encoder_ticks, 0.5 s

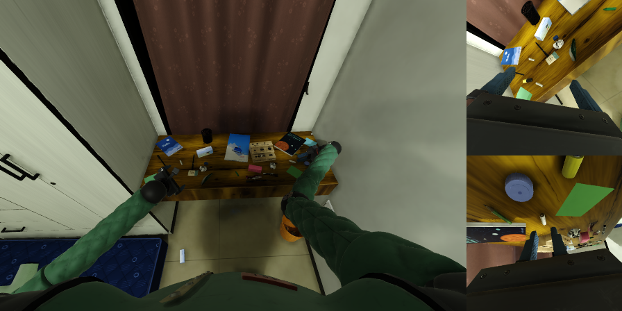R joints 36 -2 52 62 12 -100 69, 848 -447 57, 27 62 -74, -93 35 -5, 26. L joints -7 44 -24 129 4 -60 -8, 606 281 211, 76 -6 -65, -56 -56 -60, 110. Torso joints 916. Base. Camera 140 1 911, 65 -1 -76, -1 -100 0
2460,2025,2636,2759,2183,914,2829,26,1971,2554,1778,3516,2093,1368,1954,110,916,0,0,2048

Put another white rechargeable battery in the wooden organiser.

2464,2031,2646,2735,2172,927,2864,26,1971,2554,1778,3516,2093,1369,1954,110,916,0,0,2048
